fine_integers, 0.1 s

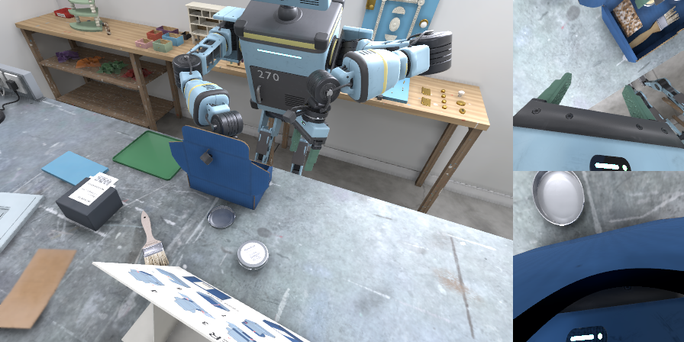R 606 4 34, 17 0 -98, 0 -100 0, 59. L 519 215 158, 21 -8 -98, -75 -65 -11, 94. Base. Camera 1161 338 698, -67 -28 -69, -40 92 2
60567,374,3426,-31281,-64,-2739,5922,51942,21514,15775,-28214,13046,-3475,9375,0,0,0

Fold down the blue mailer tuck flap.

60223,144,8326,-31282,-71,-2755,6722,53042,21249,17176,-27925,14236,-3427,8502,8,6,0
